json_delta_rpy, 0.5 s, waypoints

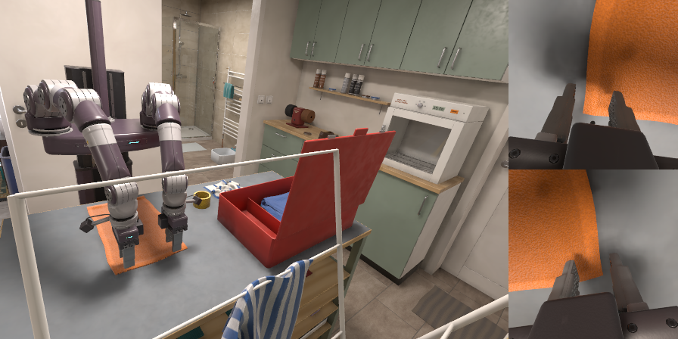R 570 -69 884, 0 0 -100, 100 0 0, 39. L 567 73 883, -1 0 -100, -100 -1 1, 42. Base. Camera 1230 -202 1462, -70 61 -38, 61 78 13

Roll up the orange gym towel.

{"right": {"position": {"x": -0.3, "y": 0.1, "z": -29.2}}, "left": {"position": {"x": -0.2, "y": 0.0, "z": -28.5}, "rotation": {"roll": 0.0, "pitch": -0.1, "yaw": 0.0}}, "base": {"forward": 0.1, "left": 0.0, "turn_left": 0.0}}
